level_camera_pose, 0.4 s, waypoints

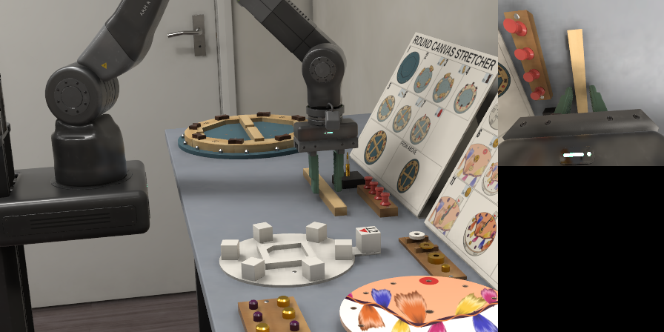R 124 463 1482, 0 100 0, -99 0 -15, 32. Base. Camera 488, -1 27 96, 100 5 0
R531616620500600500401500485032 B500500500

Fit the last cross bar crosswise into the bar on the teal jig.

R531618621500600500401500485000
